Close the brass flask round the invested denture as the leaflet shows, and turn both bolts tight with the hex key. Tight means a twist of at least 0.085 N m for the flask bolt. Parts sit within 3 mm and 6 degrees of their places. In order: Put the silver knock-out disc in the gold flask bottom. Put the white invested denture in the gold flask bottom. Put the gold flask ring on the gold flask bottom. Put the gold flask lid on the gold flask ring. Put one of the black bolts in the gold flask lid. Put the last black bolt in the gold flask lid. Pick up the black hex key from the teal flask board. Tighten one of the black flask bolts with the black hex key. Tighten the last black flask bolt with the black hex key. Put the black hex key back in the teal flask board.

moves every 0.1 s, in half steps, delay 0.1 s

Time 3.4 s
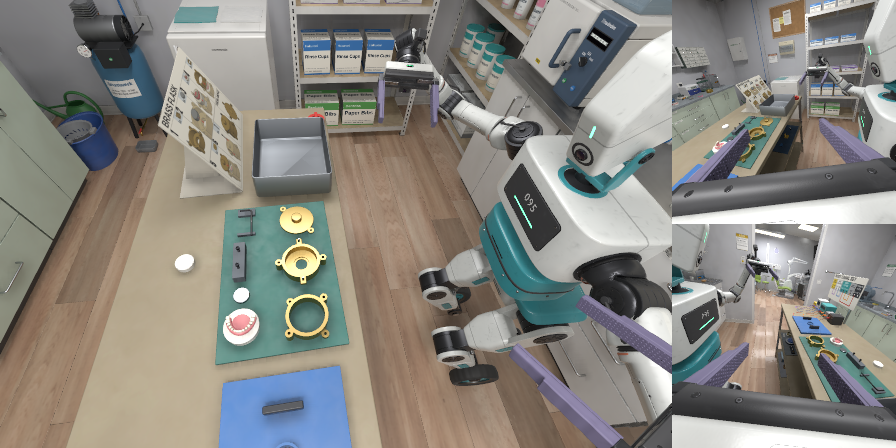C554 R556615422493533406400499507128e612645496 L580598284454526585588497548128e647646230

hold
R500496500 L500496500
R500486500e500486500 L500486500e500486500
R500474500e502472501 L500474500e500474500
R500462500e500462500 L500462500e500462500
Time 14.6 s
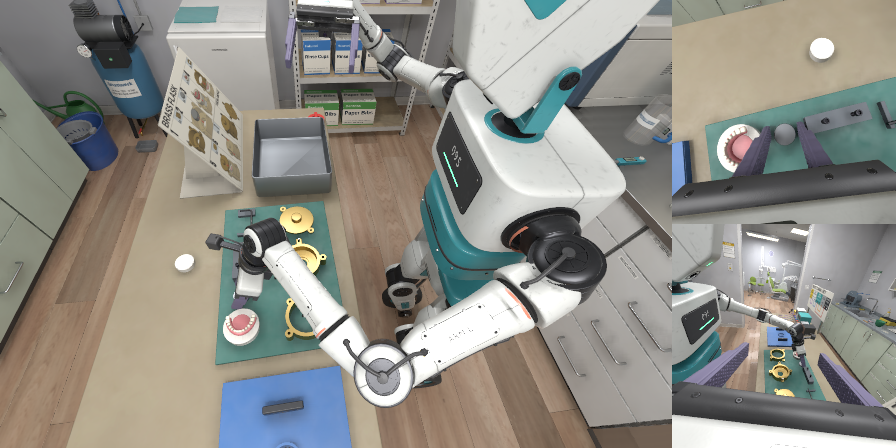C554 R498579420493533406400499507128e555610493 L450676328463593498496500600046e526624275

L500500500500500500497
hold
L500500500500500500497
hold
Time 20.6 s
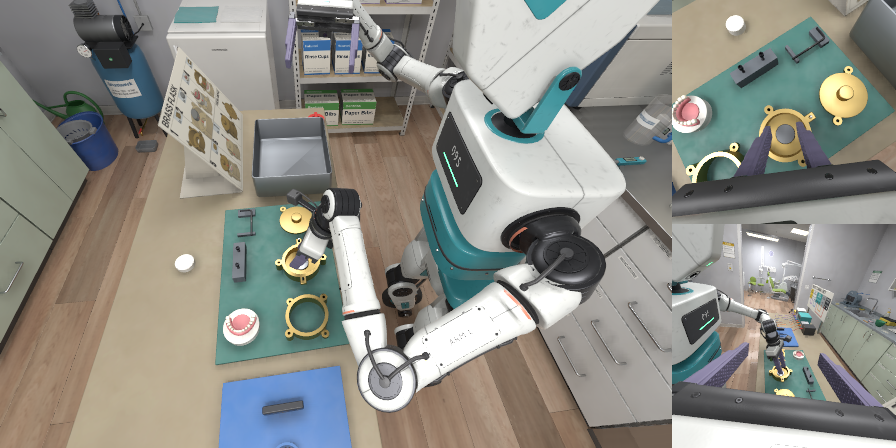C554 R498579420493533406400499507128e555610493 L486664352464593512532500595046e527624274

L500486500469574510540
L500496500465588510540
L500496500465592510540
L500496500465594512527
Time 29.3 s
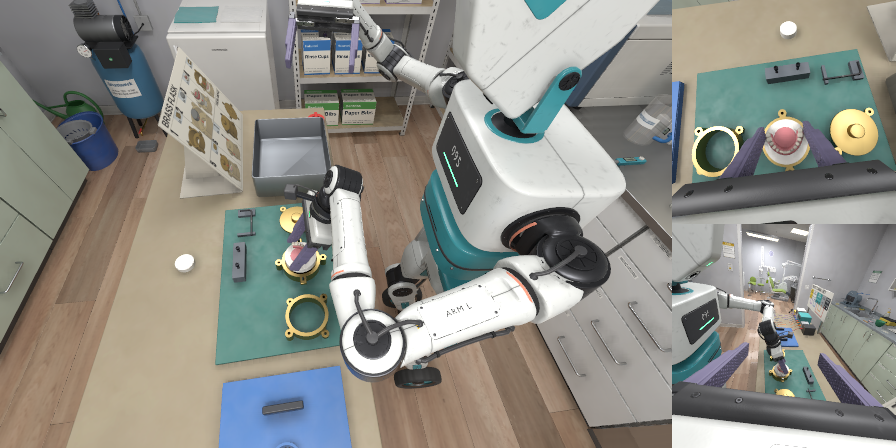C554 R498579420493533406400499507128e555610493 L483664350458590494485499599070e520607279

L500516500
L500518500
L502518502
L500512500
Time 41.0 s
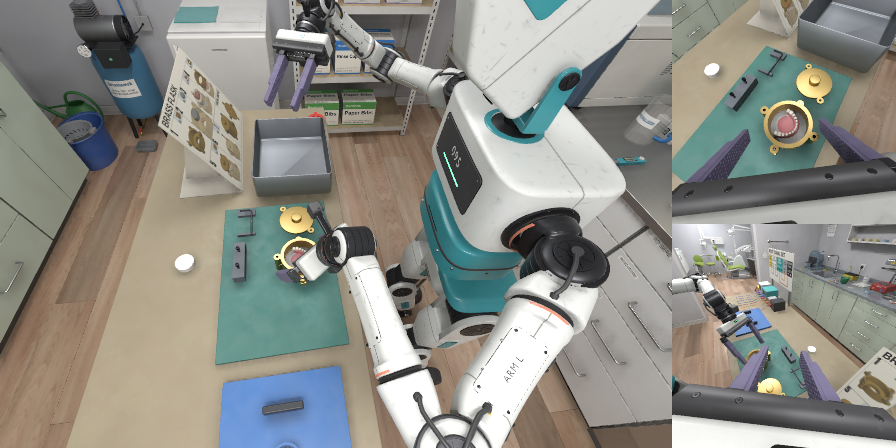C554 R473600406465552422412511547057e547611489 L490660344462581545573497568128e545608244

R454562469513532487500 L516502469517522513500
R460564469513532487500 L516504469517524513500
R466564470513532489500 L516504469519524515500
R476564468513532489500 L516502469519524515500
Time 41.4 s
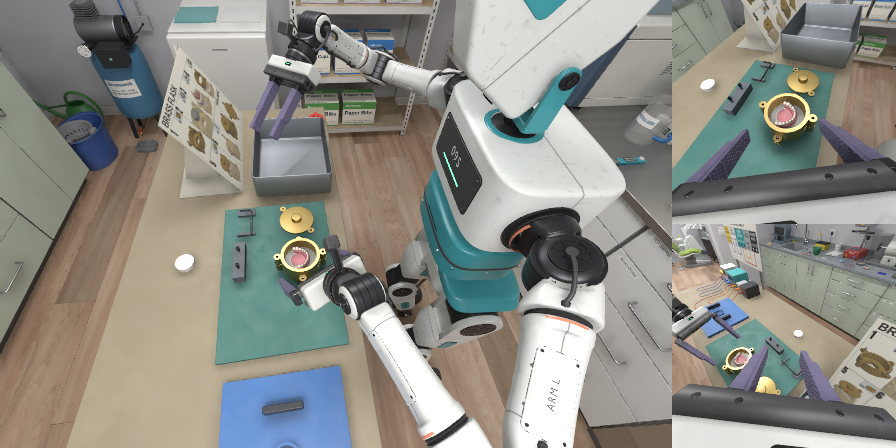C554 R464614399454563437427514567057e541611485 L494660337463569562585497553128e562608234

R484564471513532487500 L514500469517522513500
R492566473513532485500 L512502475513518511500
R500566476513532487500 L507502482509512509500
R509564479513532487500 L504500492506508506500
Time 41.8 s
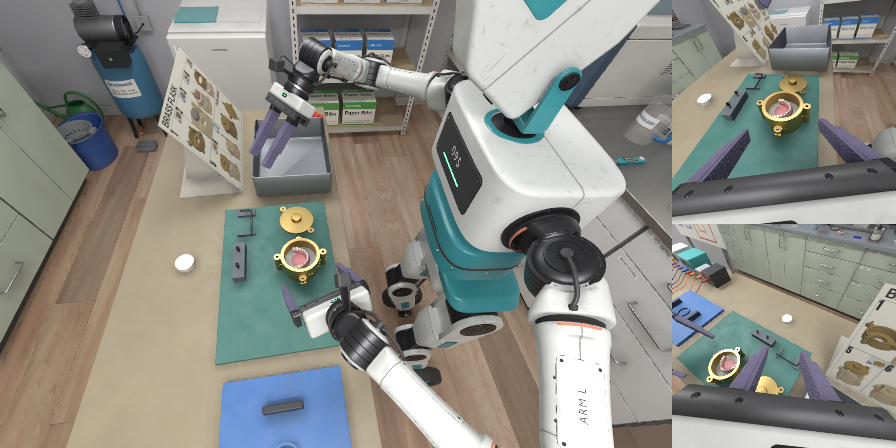C554 R462629392448573457448513584057e534613478 L496660332467558574591500541128e572607230

R519564479511532487500
R527562482513532487500 L500500500500500500500
R535560486513532487500
R545556489513532487500
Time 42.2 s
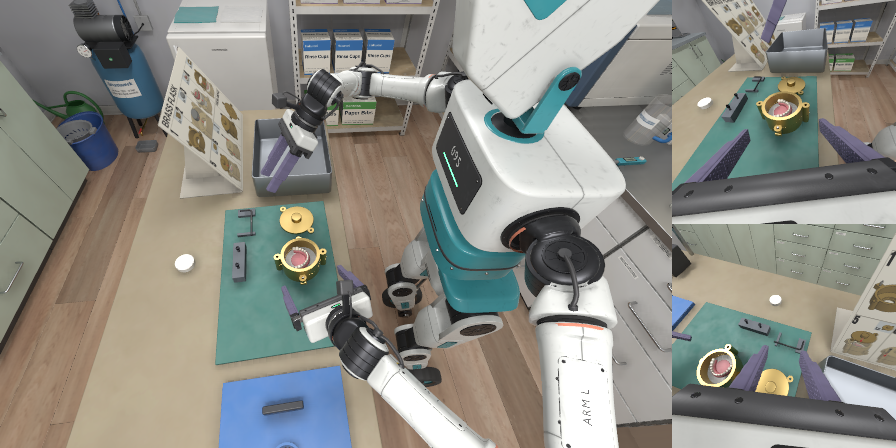C554 R467643389447582477471508595057e527616469 L496660331467557575592500540128e572607230

R553556493513530487500
R550556497511530487500
R544558499511526489500e484508467
R530562500506514492500e495502488
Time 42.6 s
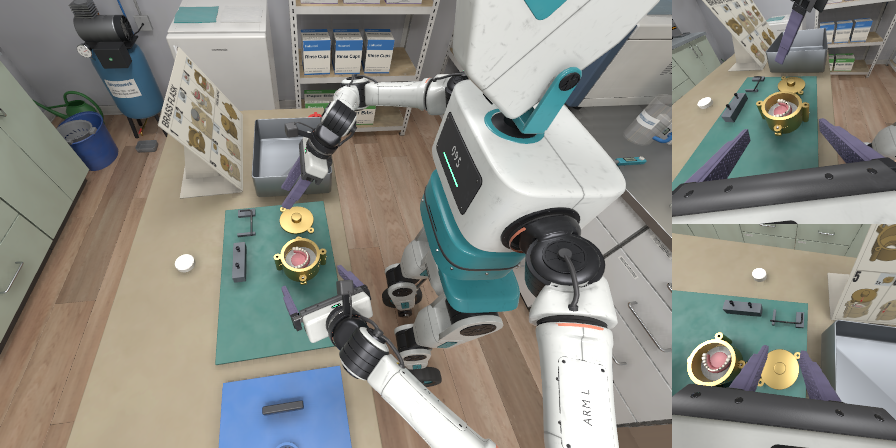C554 R478655388452588496494501600057e523619461 L496660331467557575592500540128e572607230

R514562499502504496500e506512502
R506554500e510520505
R502538500e510516505
R500520500e506508504
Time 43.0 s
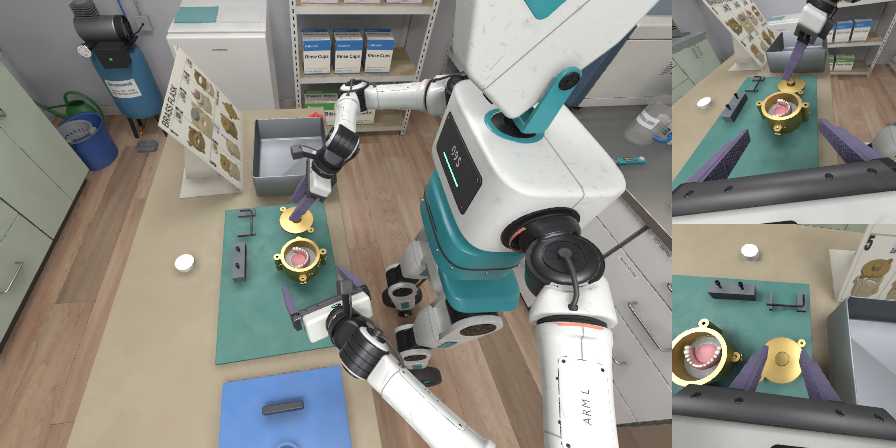C554 R480667387453588498496500600057e525622461 L496660331467557575592500540128e572607230

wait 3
R500500500
hold
hold
R500502500500500500493
R500504500
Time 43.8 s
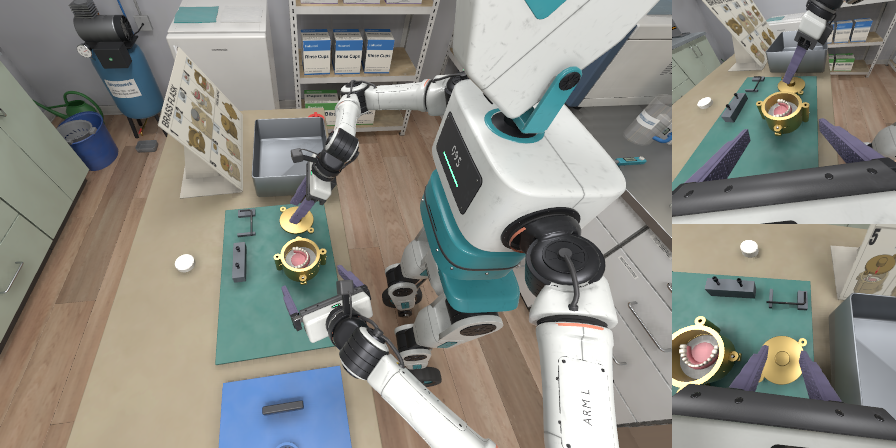C554 R480668387453588498495500600057e525622462 L496660331467557575592500540128e572607230

R498506498
R498510498
R500516498500498500493
R500522500
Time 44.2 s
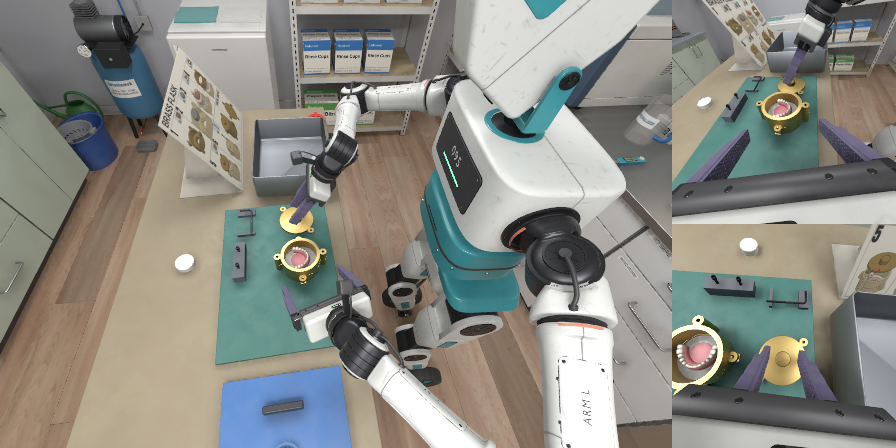C554 R480670387453588498495500600043e525623461 L496660331467557575592500540128e572607230

R500520500
R500516500
R500510500
hold
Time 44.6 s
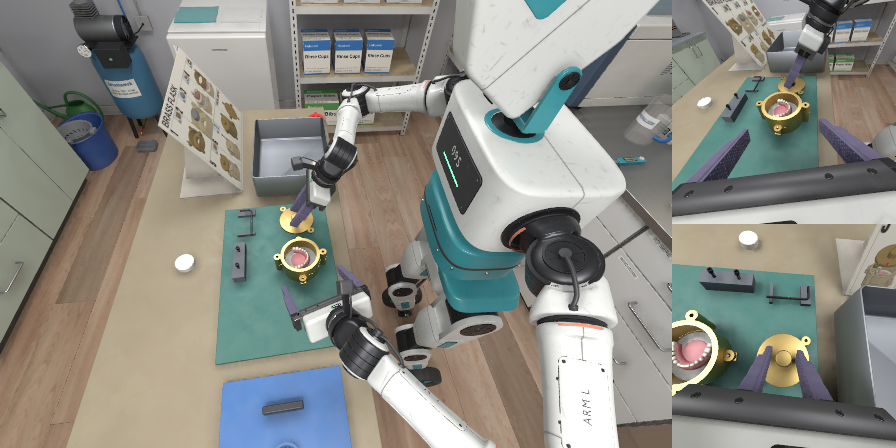C554 R480674387453588498495500600043e526625462 L496660331467557575592500540128e572607230

hold
R500500500500500500493
hold
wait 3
R500500500500500500493
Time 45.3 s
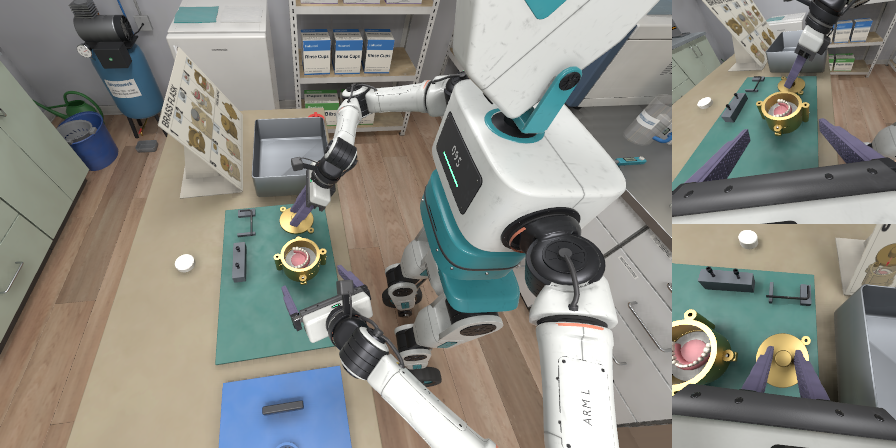C554 R480674387453588498495500600036e526625462 L496660331467557575592500540128e572607230

hold
R500500500500500500493
hold
hold
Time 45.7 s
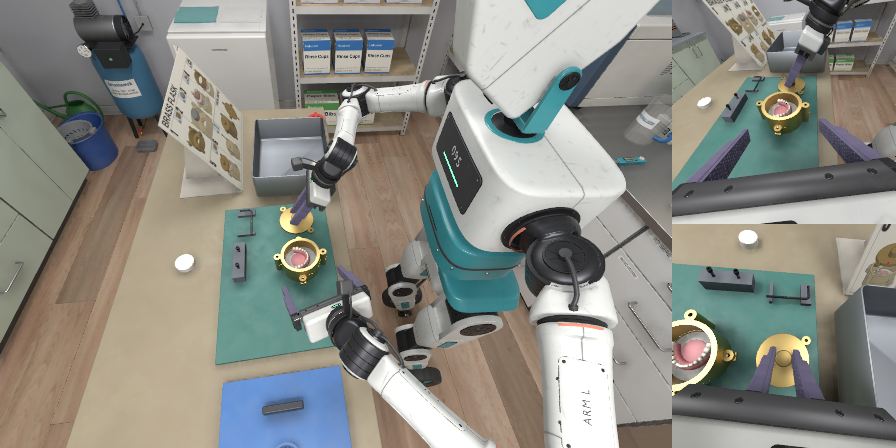C554 R480674387453588497495500600029e526625462 L496660331467557575592500540128e572607230

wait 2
R500490500
R500476500
R498442498
R500416494500498502500
R503418484500492502500
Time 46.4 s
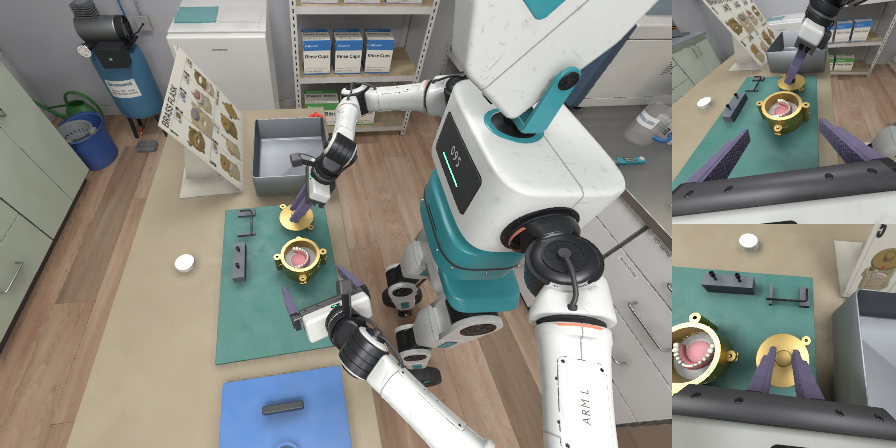C554 R480666387454589497494500600029e524621461 L496660331467557575592500540128e572607230

R504440472500484502500
R505466460500474502500
R507482452498468502500
R507492450500468500500
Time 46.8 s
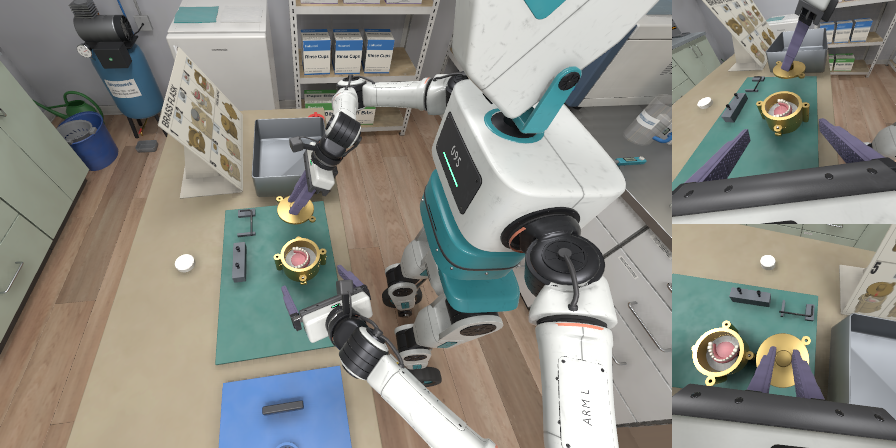C554 R481656379455588489476500597029e521617458 L496660331467557575592500540128e572607230

R507496448500468500500
R509496448500466502500
R509494450500466502500
R509494448498466500500
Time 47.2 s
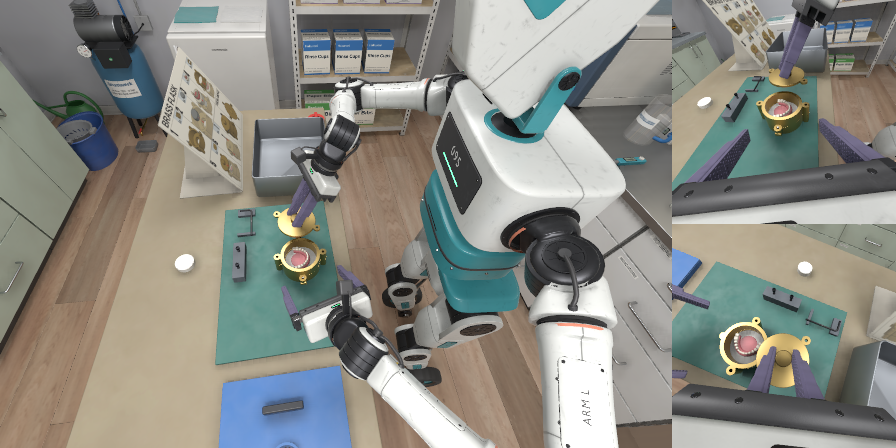C554 R483656369458588479455499589029e519617454 L496660331467557575592500540128e572607230

R509496448498466500500
R509496448500468500500
R511494451500468502500
R511496453500466502500
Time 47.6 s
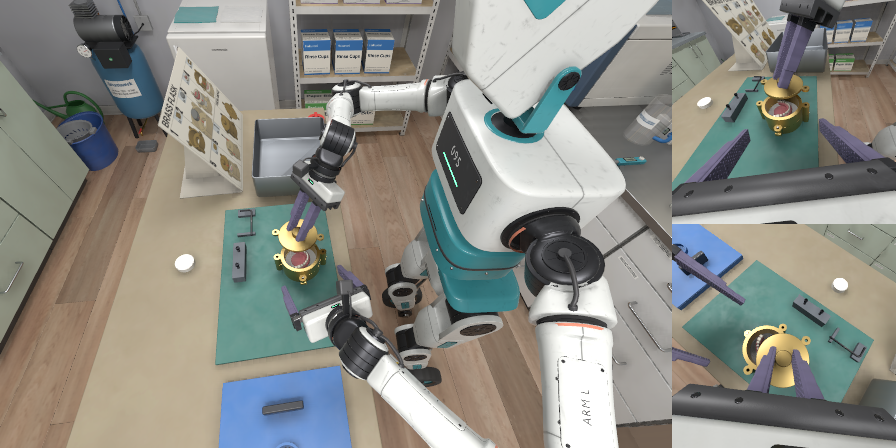C554 R485656357466589469433500574029e517617449 L496660331467557575592500540128e572607230

R511500457500468500500
R508506470498480500500
R503510488
R502506498
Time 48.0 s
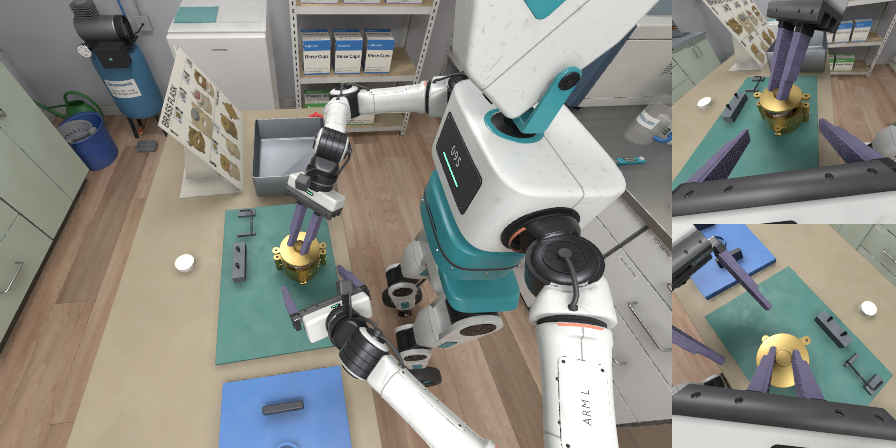C554 R486657349472588463420500560029e516618446 L496660331467557575592500540128e572607230

R502498500500500500500
hold
hold
hold
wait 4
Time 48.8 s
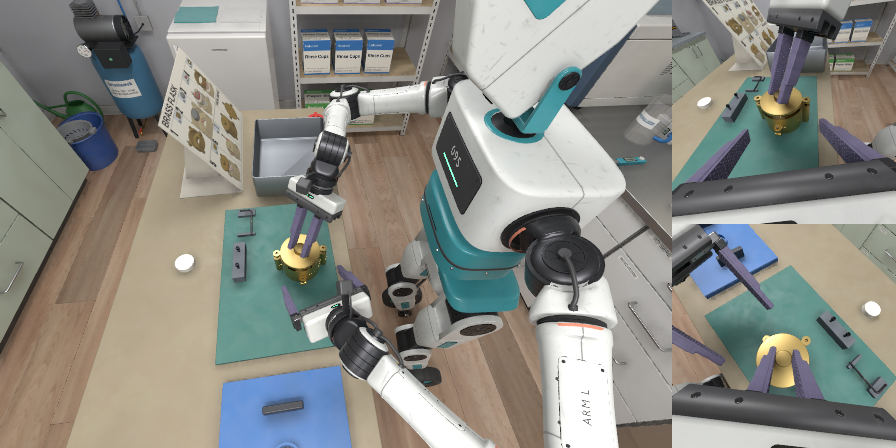C554 R486658349472589463420500560029e516618446 L496660331467557575592500540128e572607230

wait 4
R502500502
R502502502
R500502500
R500502500
R500504500
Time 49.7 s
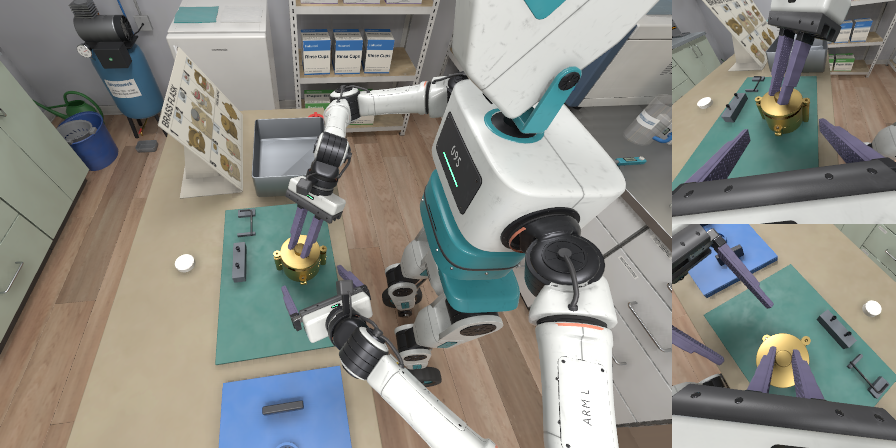C554 R486659349472589463420500560029e517619446 L496660331467557575592500540128e572607230

R502504500
R502502500
R502500500
hold
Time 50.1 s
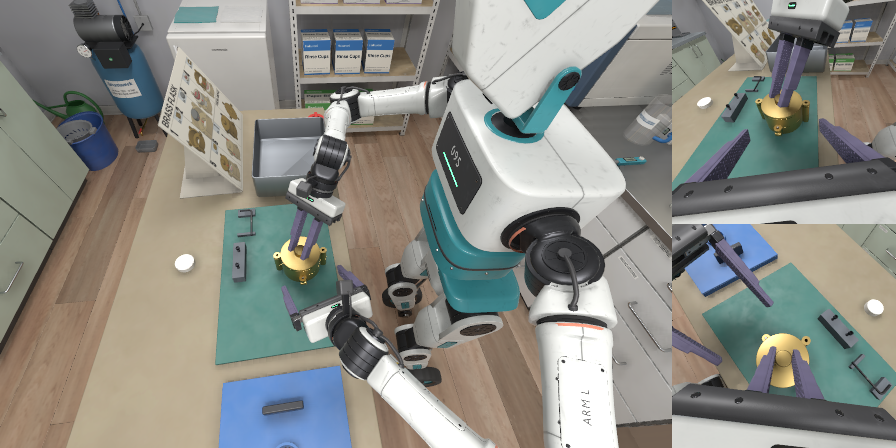C554 R486661349472588463420500560029e517619446 L496660331467557575592500540128e572607230

hold
hold
R500500500500500500514
R500500500500500500513
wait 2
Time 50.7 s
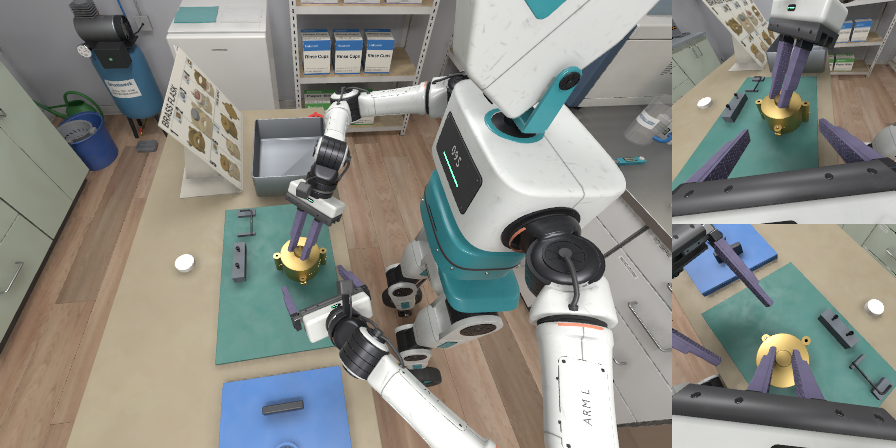C554 R486661349472588463420500560029e517619446 L496660331467557575592500540128e572607230

hold
hold
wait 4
R500502502
hold
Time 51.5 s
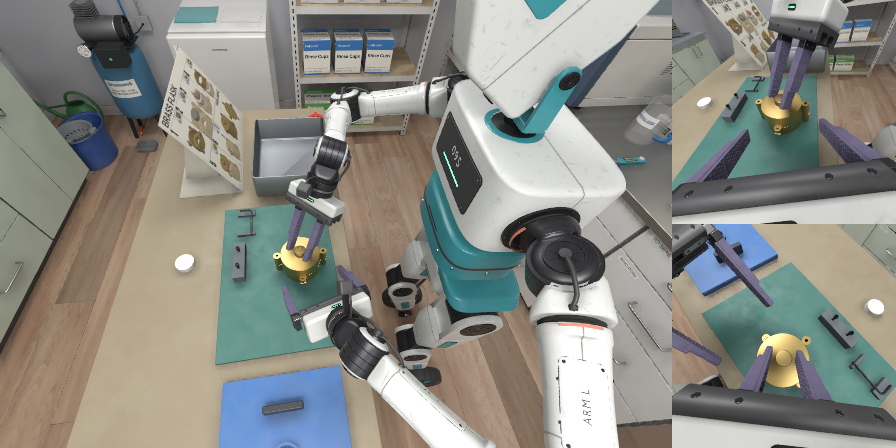C554 R486661349472589463420500560042e517619446 L496660331467557575592500540128e572607230

hold
R500486500
R496470500
R470462494500508500500
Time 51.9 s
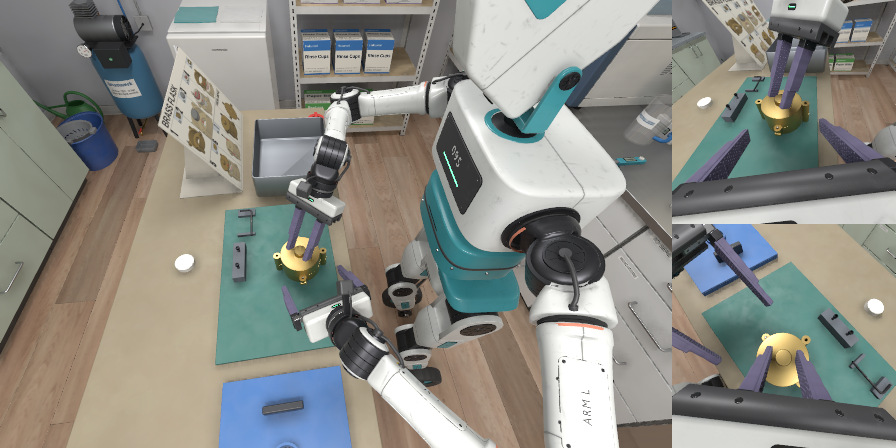C554 R486658349472589463420500560042e516618446 L496660331467557575592500540128e572607230

R439468490500516502496
R417488489498520502500
R403504488498524502500
R397512487498526502500
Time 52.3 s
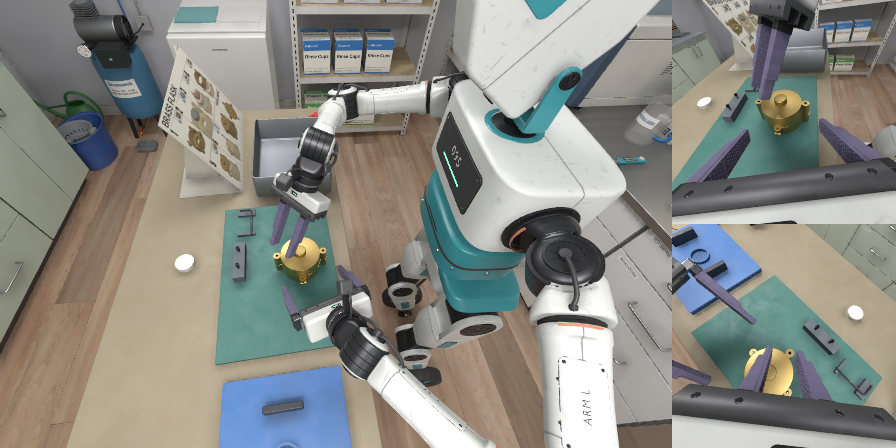C554 R472654347467588466428500570041e514614438 L496660331467557575592500540128e572607230

R397516487498526504500
R406522490500524504500
R422526491500520504500
R454528493500512504500
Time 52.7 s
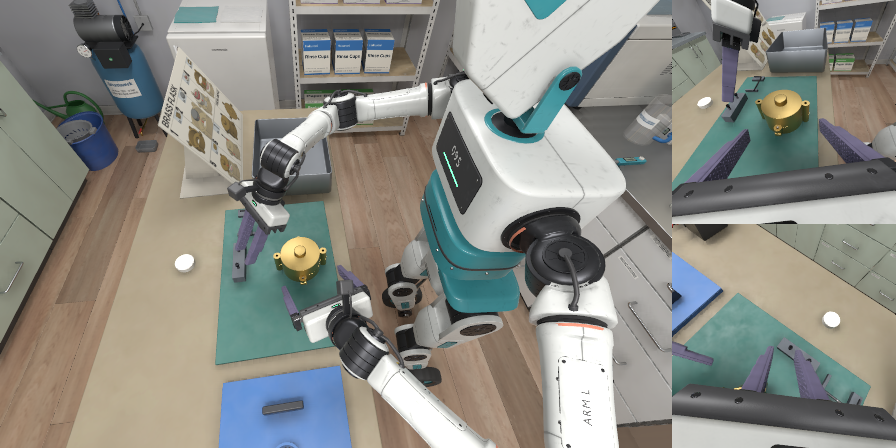C554 R451659344461588472443500582038e512613427 L496660331467557575592500540128e572607230

R484528497
R498518502
R500506502
R500500500498500500500
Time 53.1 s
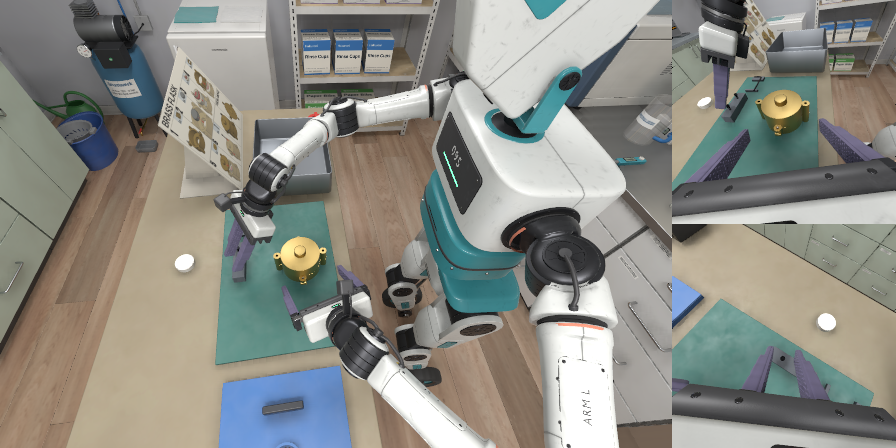C554 R447663344459587474445500584038e512615426 L496660331467557575592500540128e572607230

hold
hold
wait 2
R500502500500500500495
R500504500
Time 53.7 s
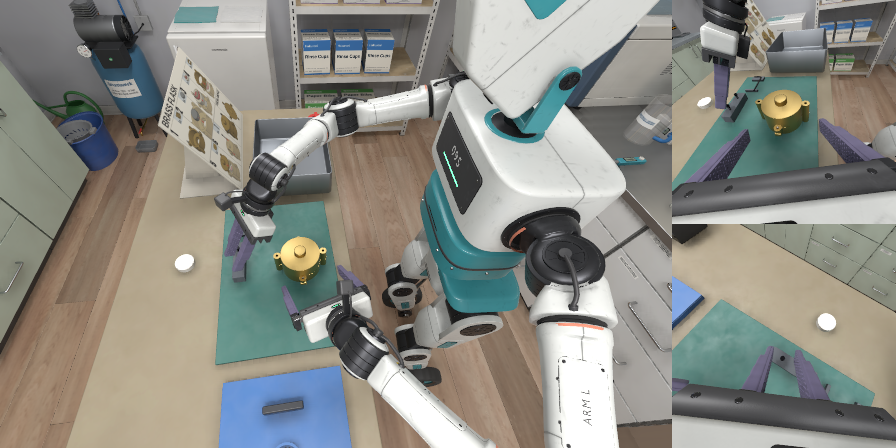C554 R447663344459587473445500584038e512615426 L496660331467557575592500540128e572607230

R500504498
R500506498502500500495
R500512498
R500514500500500500495
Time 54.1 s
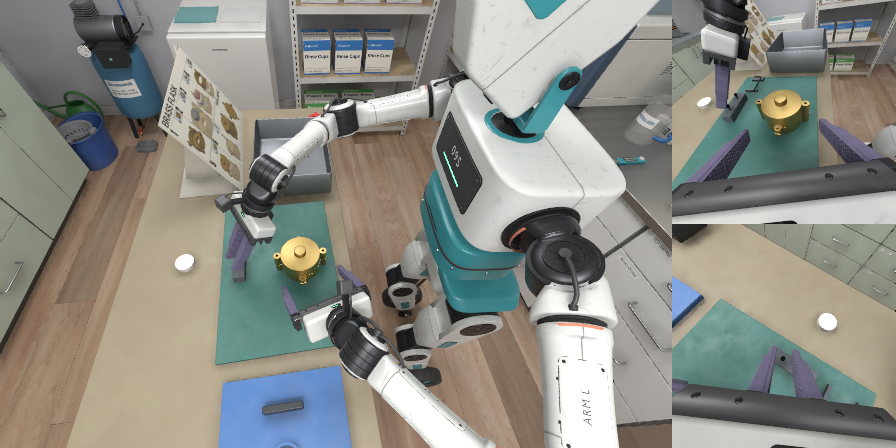C554 R447665344459587474445500584028e513615425 L496660331467557575592500540128e572607230

R500516500
R500514500
R500508500
hold
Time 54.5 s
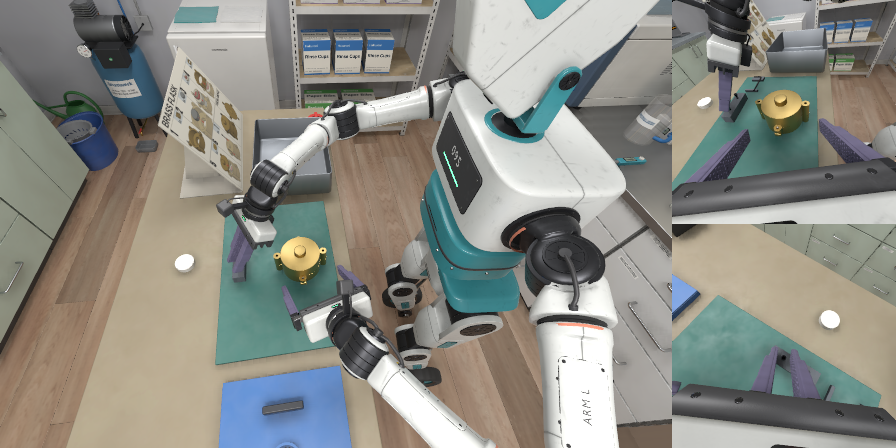C554 R447668344459587474445500584023e513617425 L496660331467557575592500540128e572607230

hold
R500500500500500500495
hold
hold
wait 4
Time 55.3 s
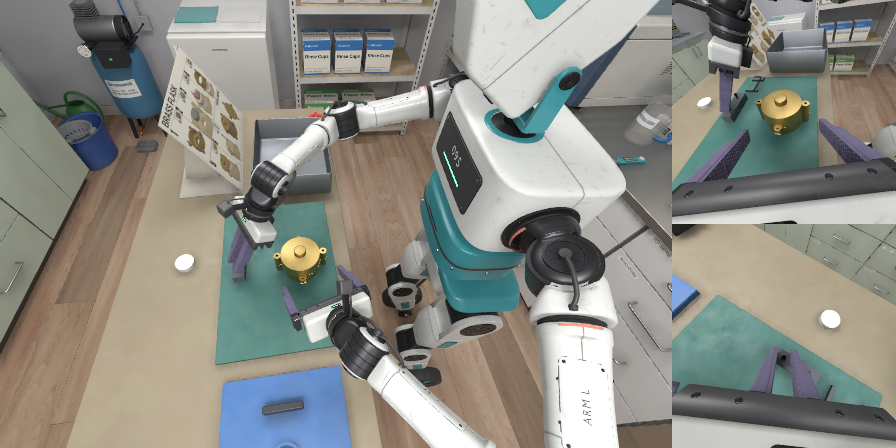C554 R447668344459587474445500584018e513617425 L496660331467557575592500540128e572607230

R500500500500500500495
hold
R500500500500500500496
hold
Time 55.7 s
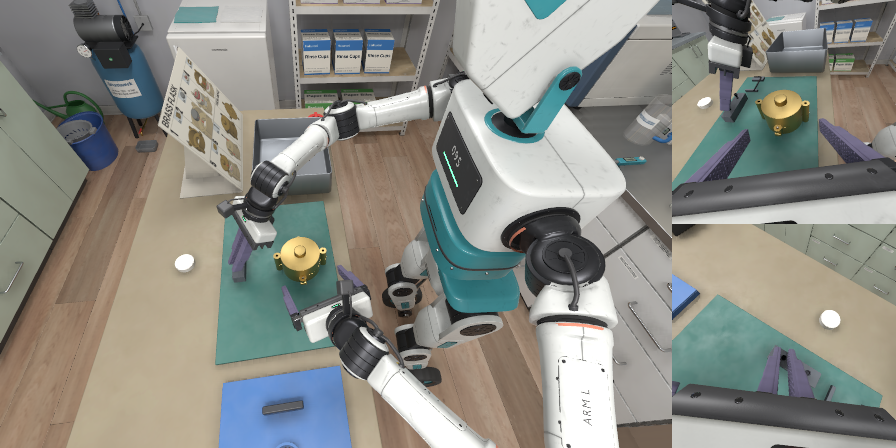C554 R447668344459587474445500584009e513617425 L496660331467557575592500540128e572607230

R500500500500500500497
hold
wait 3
R500488500
R500476500
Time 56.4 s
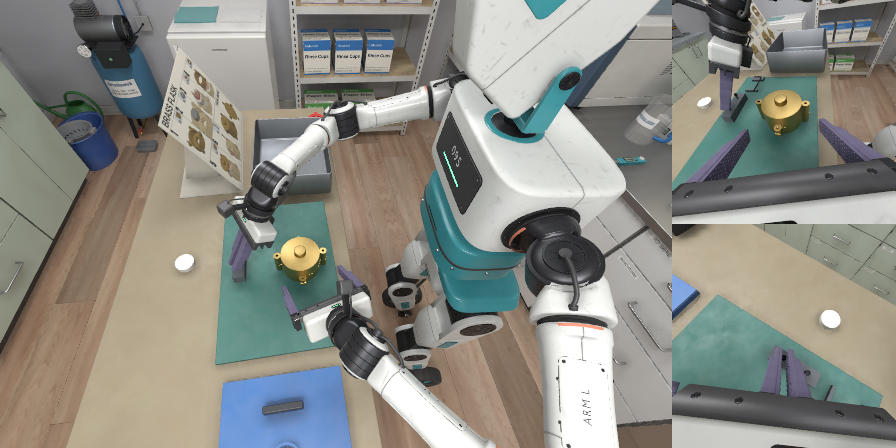C554 R447668344459588474445500584009e513616425 L496660331467557575592500540128e572607230

R500462500
R500450500
R504426500
R516412503
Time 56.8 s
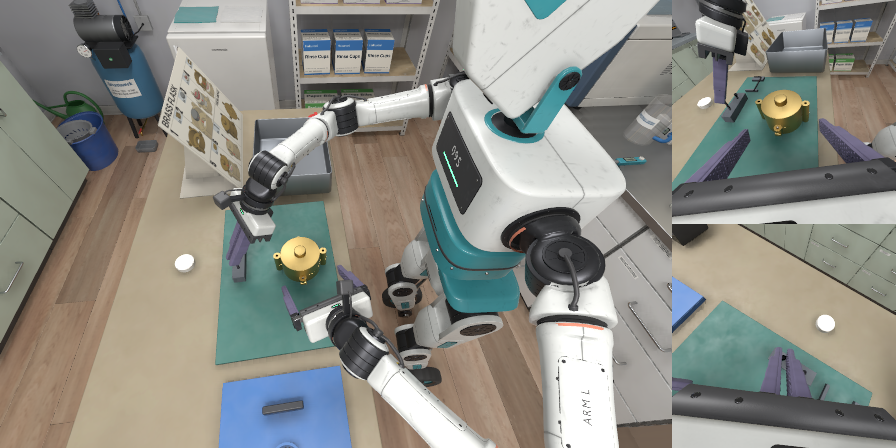C554 R447655344459587473445500584009e511611425 L496660331467557575592500540128e572607230

R548434507
R581468513
R599488514
R603498515
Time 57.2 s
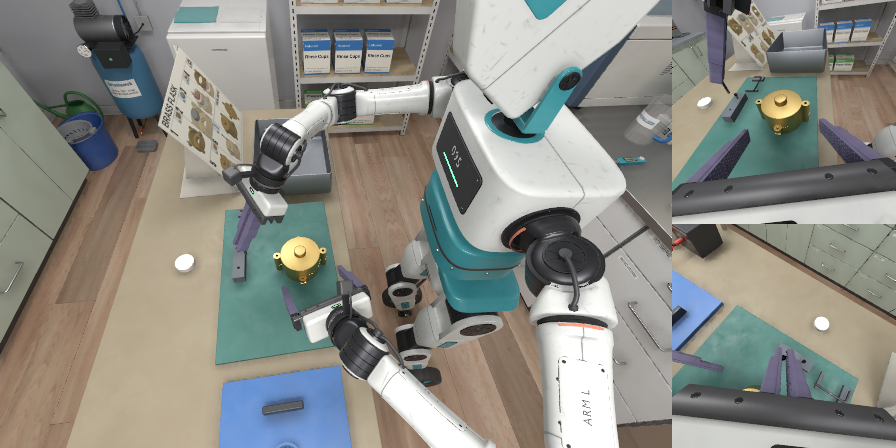C554 R460645346459587473445500584009e512608433 L496660331467557575592500540128e572607230

R605504515
R605504515
R605504515
R601506514
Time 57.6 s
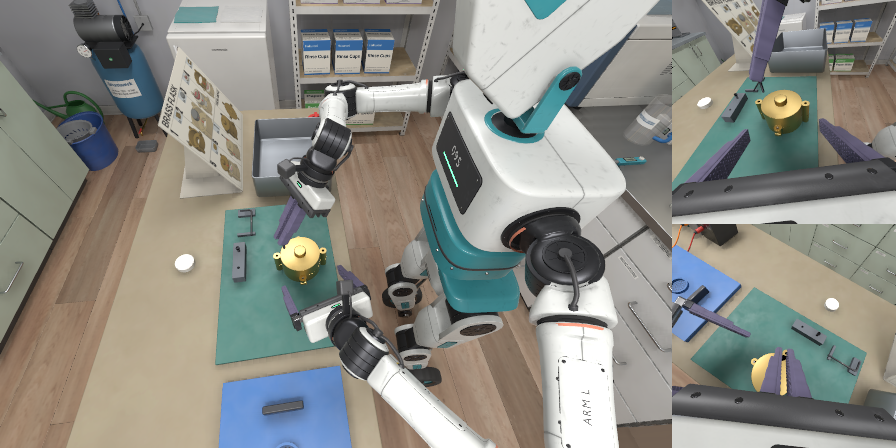C554 R483645349458587473445500584009e513611439 L496660331467557575592500540128e572607230

R587516514
R567526510
R540530505
R514526501
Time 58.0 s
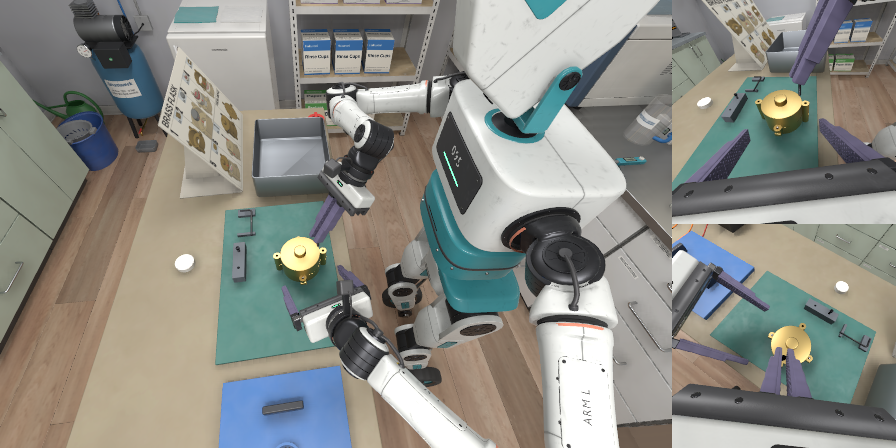C554 R500649352459587473445500584009e514614440 L496660331467557575592500540128e572607230

R502516500
hold
hold
hold
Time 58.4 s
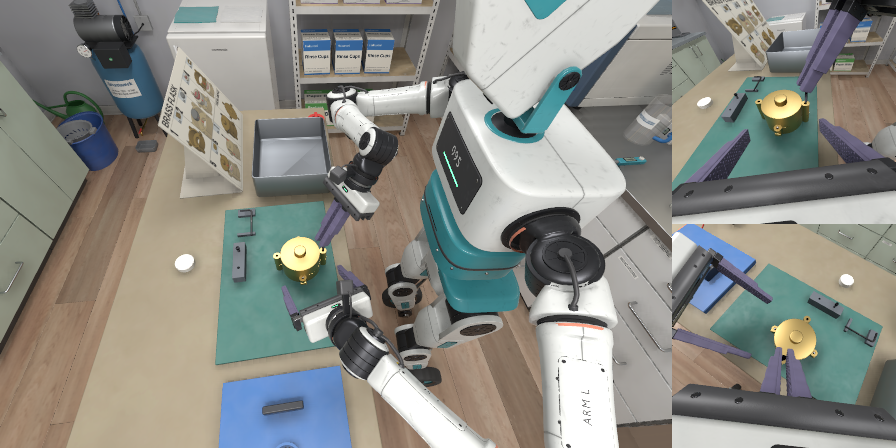C554 R501651352459587474445500584009e514615440 L496660331467557575592500540128e572607230

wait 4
R498502500
hold
R498504500
R498506500
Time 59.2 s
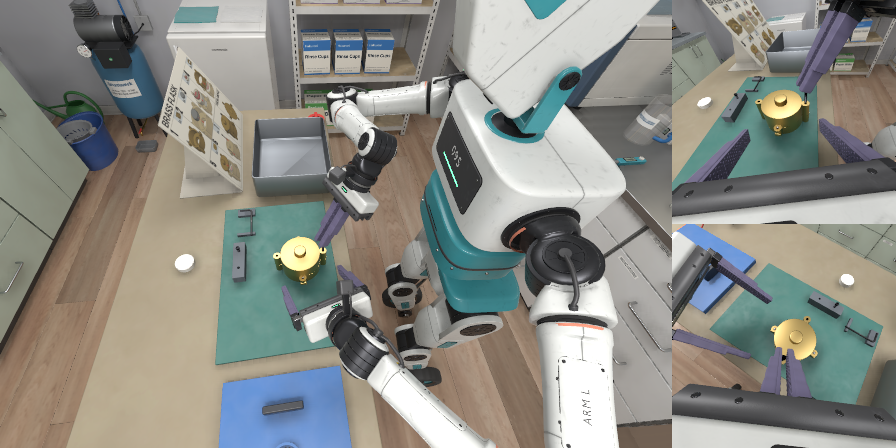C554 R500652352459587474445500584009e514616440 L496660331467557575592500540128e572607230

R500506500502500500500
R500504500
R500502500
hold
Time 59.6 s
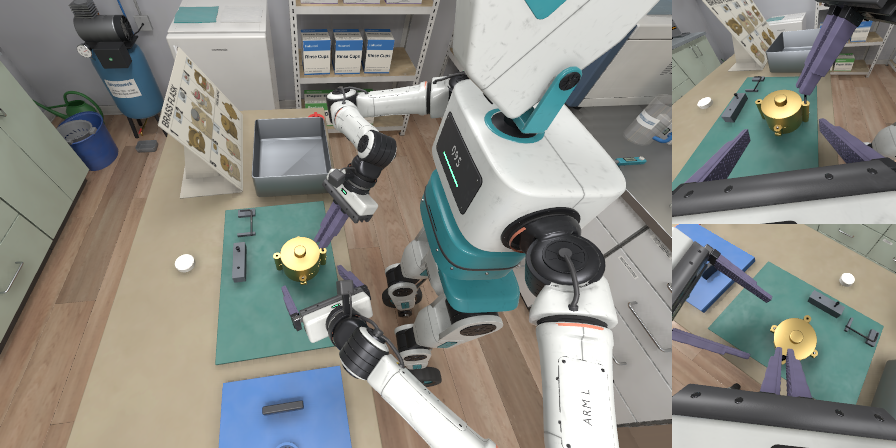C554 R500653352459588474445499584009e514616440 L496660331467557575592500540128e572607230

hold
R500506500
R500510500
R500516500
R500520500
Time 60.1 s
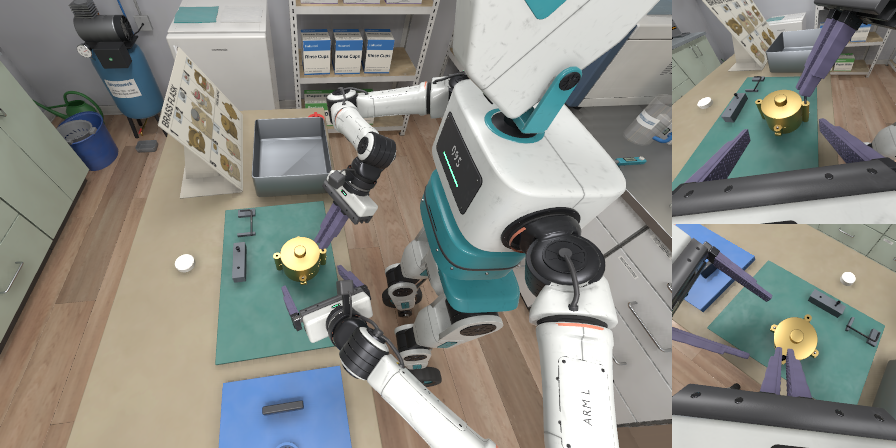C554 R500655352459588474445499584009e515617440 L496660331467557575592500540128e572607230

R500522500
R500522500
R500518500
R500512500
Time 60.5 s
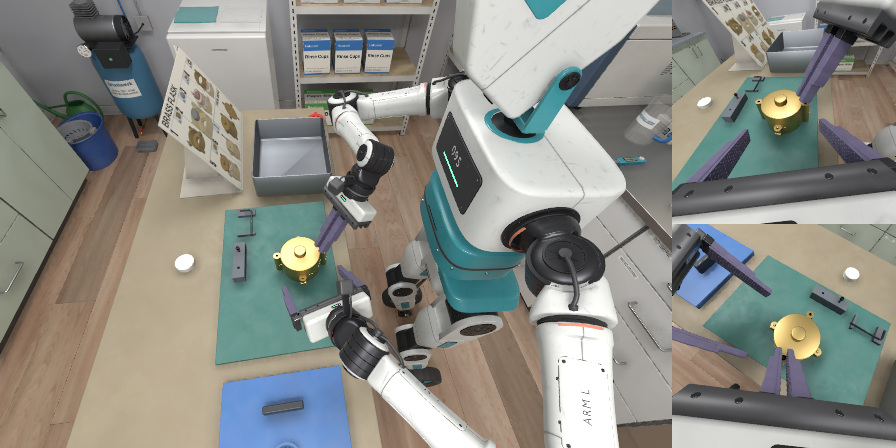C554 R500660352459588474445499584009e516619441 L496660331467557575592500540128e572607230

R500508500
R500506500
hold
hold
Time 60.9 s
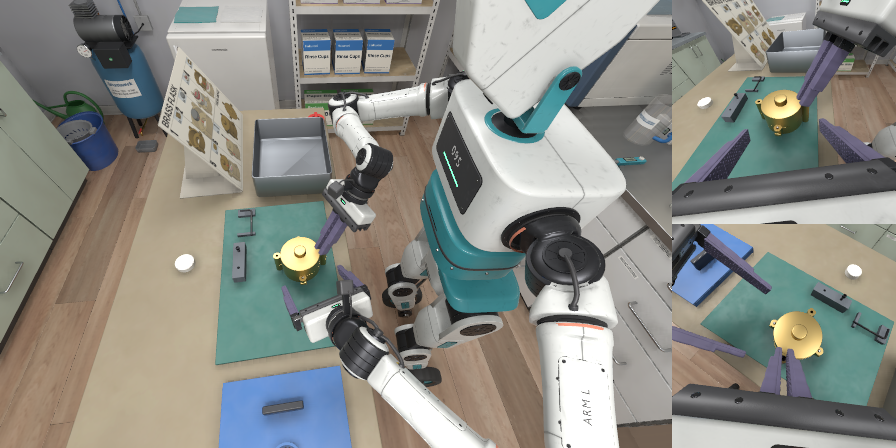C554 R500661352459588474445499584009e516620441 L496660331467557575592500540128e572607230

hold
R500502500500500500513
hold
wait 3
R500500498
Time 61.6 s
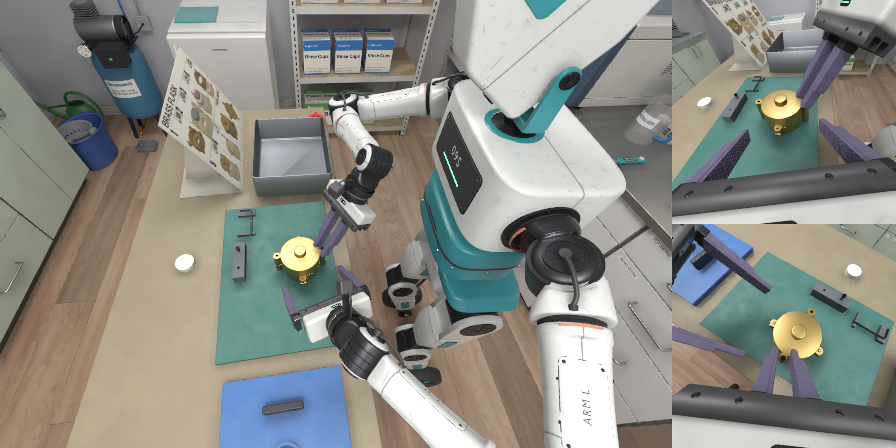C554 R500661352459588474445499584022e516620441 L496660331467557575592500540128e572607230

hold
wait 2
R500484500
R496470500
R474464502
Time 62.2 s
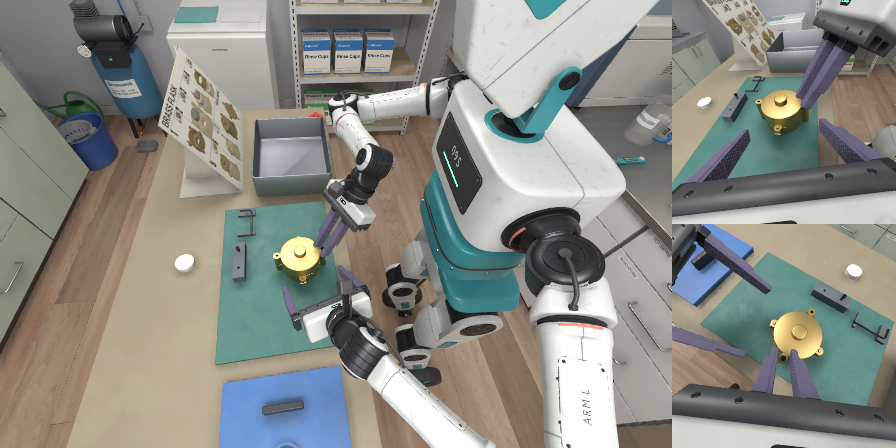C554 R500659352459588474445499584022e515618441 L496660331467557575592500540128e572607230

R446466505500502500516
R423484507
R411500508
R407508508498502500500
